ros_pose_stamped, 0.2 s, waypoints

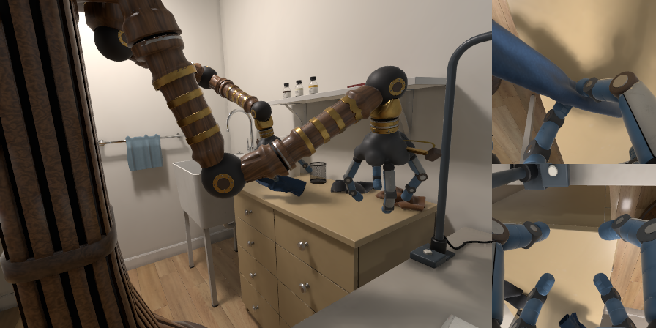R 614 -408 270, 21 13 -97, -67 74 -5, 89, tips 0 -54 179, 54 0 179, 0 54 179, -54 0 179. L 613 51 240, 19 -4 -98, 80 59 13, 12, tips 0 17 177, 140 0 161, 0 -14 176, -140 0 161. Base. Camera 0 -781 494, 48 86 -18, 86 -50 -7
right_pose: {position: {x: 0.6144, y: -0.4076, z: 0.2698}, orientation: {x: -0.362, y: 0.924, z: 0.023, w: 0.122}}
right_gripper: {position: 0.0893}
right_thumb: {thumb_x: 0.0000, thumb_y: -0.0544, thumb_z: 0.1792}
right_index: {index_x: 0.0545, index_y: 0.0000, index_z: 0.1788}
right_middle: {middle_x: 0.0003, middle_y: 0.0545, middle_z: 0.1793}
right_ring: {ring_x: -0.0544, ring_y: -0.0001, ring_z: 0.1791}
left_pose: {position: {x: 0.6134, y: 0.0509, z: 0.2401}, orientation: {x: 0.455, y: 0.885, z: 0.025, w: 0.095}}
left_gripper: {position: 0.0118}
left_thumb: {thumb_x: 0.0000, thumb_y: 0.0171, thumb_z: 0.1768}
left_index: {index_x: 0.1402, index_y: 0.0000, index_z: 0.1606}
left_middle: {middle_x: 0.0002, middle_y: -0.0144, middle_z: 0.1757}
left_ring: {ring_x: -0.1397, ring_y: 0.0000, ring_z: 0.1608}
base: {forward: 0.0000, left: 0.0000, turn_left: 0.000}

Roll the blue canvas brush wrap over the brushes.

right_pose: {position: {x: 0.6145, y: -0.4078, z: 0.2695}, orientation: {x: -0.365, y: 0.923, z: 0.024, w: 0.119}}
right_thumb: {thumb_x: 0.0000, thumb_y: -0.0545, thumb_z: 0.1792}
right_index: {index_x: 0.0546, index_y: 0.0000, index_z: 0.1787}
right_middle: {middle_x: 0.0003, middle_y: 0.0546, middle_z: 0.1792}
right_ring: {ring_x: -0.0545, ring_y: -0.0001, ring_z: 0.1790}
left_pose: {position: {x: 0.6121, y: 0.0447, z: 0.2401}, orientation: {x: 0.399, y: 0.912, z: 0.021, w: 0.090}}
left_gripper: {position: 0.0000}
left_thumb: {thumb_x: 0.0000, thumb_y: 0.0137, thumb_z: 0.1750}
left_index: {index_x: 0.1401, index_y: 0.0000, index_z: 0.1607}
left_middle: {middle_x: -0.0001, middle_y: -0.0101, middle_z: 0.1735}
left_ring: {ring_x: -0.1391, ring_y: 0.0000, ring_z: 0.1610}
base: {forward: 0.0006, left: -0.0001, turn_left: 0.000}
